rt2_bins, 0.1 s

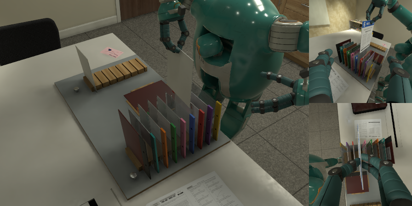R 406 54 449, 9 41 -91, 98 -19 2, 0, tips 0 -6 145, 12 7 146, -12 7 146. L 328 335 402, 40 -87 -27, -89 -44 9, 126, tips 0 75 145, 12 -74 147, -12 -74 147. Base. Camera 992 632 947, -48 -57 -67, -76 65 0

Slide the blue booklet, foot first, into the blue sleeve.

0 128 130 129 128 128 128 255 128 128 128 128 128 128 128 128 128 128 128 128 128 128 128 0 128 128 128 128 128 128 128 128 128 128 128 128
